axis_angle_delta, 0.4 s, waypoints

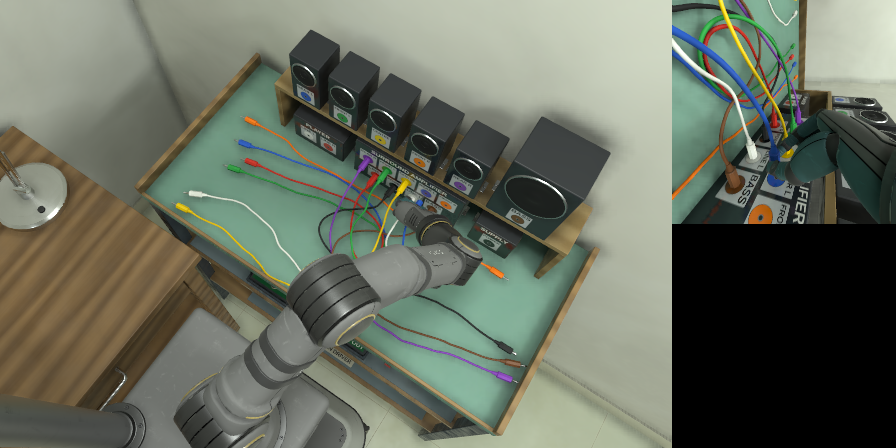R 564 -35 83, 66 7 -74, -5 100 5, 3, tips 12 28 104, 14 49 105, 6 37 53. Base. Camera 111 -148 1062, 32 21 -92, 56 -83 0

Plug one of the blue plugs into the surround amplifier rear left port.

position: 0.4 0.0 0.0; rotation: -0.05 -0.46 -0.88 0.1; gripper: 0.0; thumb: 0.1 0.6 -0.2; index: 0.1 -0.6 -0.2; middle: 0.0 0.0 0.0
base: 0.0 0.0 0.0
